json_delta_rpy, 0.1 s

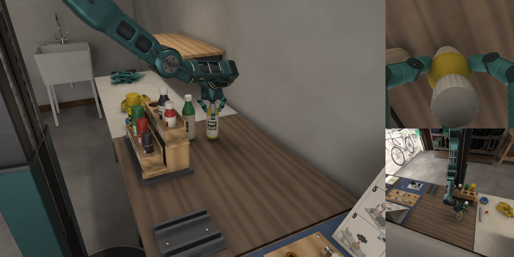R 553 244 137, 14 27 -95, 69 -72 -10, 48, tips 0 -32 152, 29 17 152, -28 16 151. Base. Camera 186 -741 619, 24 85 -47, 96 -28 -1

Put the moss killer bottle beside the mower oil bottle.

{"arm": {"position": {"x": -0.1, "y": -2.0, "z": 20.5}, "rotation": {"roll": -0.6, "pitch": 0.0, "yaw": -1.7}, "grip": 0.23}}
